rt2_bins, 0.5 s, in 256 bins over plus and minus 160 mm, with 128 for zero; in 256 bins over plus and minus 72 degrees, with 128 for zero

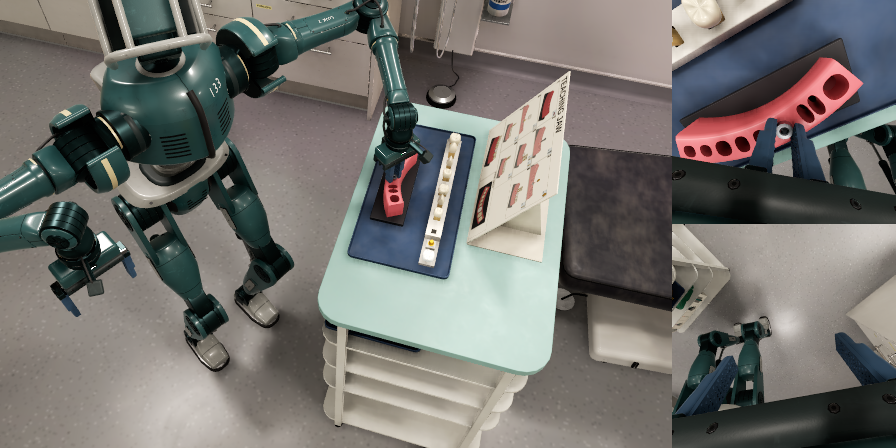R 297 -358 1113, 0 0 -100, 0 -100 0, 110. L 370 391 900, 0 -1 -100, -15 -99 1, 18. Base. Camera 1002 -448 2122, -41 41 -81, 69 72 1

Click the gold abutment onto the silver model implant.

0 128 128 128 128 128 128 0 130 128 136 128 128 130 181 128 128 128
